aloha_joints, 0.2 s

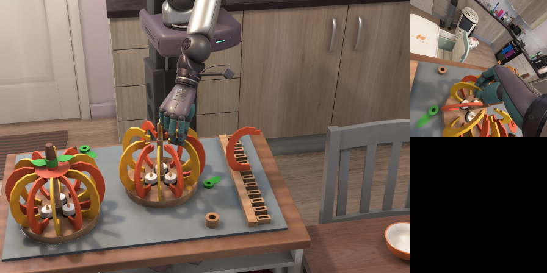R joints -9 42 -33 104 -26 3 60, 585 -198 187, 7 -6 -100, 72 -69 9, 1, tips 15 41 124, 21 58 125, 4 56 127, -10 40 66, -22 39 59. Torso joints 820. Base. Camera 1829 -633 1076, -77 31 -56, 37 93 1
[-0.164, 0.734, -0.574, 1.807, -0.447, 0.047, 1.045, 0.01, 0.015, 0.041, 0.124, 0.021, 0.058, 0.125, 0.004, 0.056, 0.127, -0.010, 0.040, 0.066, -0.022, 0.039, 0.059, 0.820, 0.000, 0.000, 0.000]

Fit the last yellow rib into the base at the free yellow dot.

[-0.166, 0.742, -0.576, 1.806, -0.445, 0.041, 1.047, 0.00, 0.015, 0.051, 0.120, 0.021, 0.054, 0.123, 0.004, 0.052, 0.124, -0.010, 0.040, 0.066, -0.021, 0.039, 0.059, 0.820, 0.000, 0.000, 0.000]
